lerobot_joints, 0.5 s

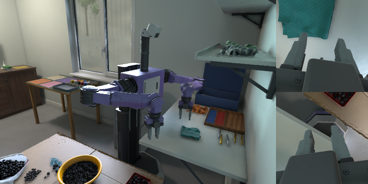R joints 145 80 35 131 -52 -102 111, 380 -307 111, 0 0 -100, -54 -84 0, 33. L joints 80 34 99 121 -61 -115 55, 395 47 98, 7 -5 -100, -93 -37 -5, 52. Torso joints 690. Base. Camera 842 -967 651, -62 71 -33, 75 67 2
{"right_j1.pos": 145.3, "right_j2.pos": 80.0, "right_j3.pos": 35.3, "right_j4.pos": 131.1, "right_j5.pos": -52.1, "right_j6.pos": -101.9, "right_j7.pos": 111.0, "right_grip.pos": 35, "left_j1.pos": 80.3, "left_j2.pos": 34.4, "left_j3.pos": 99.1, "left_j4.pos": 120.7, "left_j5.pos": -60.8, "left_j6.pos": -115.5, "left_j7.pos": 55.1, "left_grip.pos": 55, "t1.pos": 689.9, "forward.pos": 0.0, "left.pos": 0.0, "turn_left.pos": 0.0}

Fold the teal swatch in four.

{"right_j1.pos": 145.3, "right_j2.pos": 79.9, "right_j3.pos": 35.3, "right_j4.pos": 131.0, "right_j5.pos": -52.1, "right_j6.pos": -101.8, "right_j7.pos": 110.9, "right_grip.pos": 35, "left_j1.pos": 77.1, "left_j2.pos": 31.9, "left_j3.pos": 97.3, "left_j4.pos": 118.8, "left_j5.pos": -68.7, "left_j6.pos": -112.3, "left_j7.pos": 55.1, "left_grip.pos": 52, "t1.pos": 689.9, "forward.pos": 0.2, "left.pos": 0.0, "turn_left.pos": 0.0}
